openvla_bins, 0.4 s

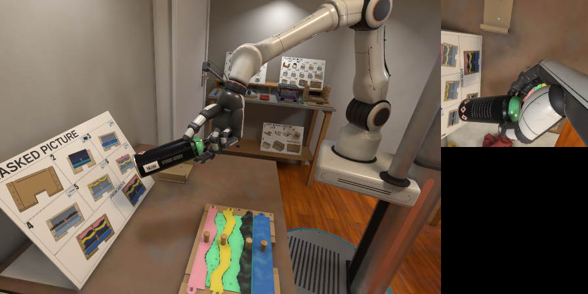R -74 2 652, -58 64 -50, 13 68 73, 56, tips 23 21 177, 35 100 179, 9 97 178, -13 50 100, -31 60 72. Base. Camera 519, 7 -90 -43

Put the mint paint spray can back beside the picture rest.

124 118 154 114 161 118 77 128 132 127 128 130 129 128 128 128 127 132 120 128 126 132 128 128 128
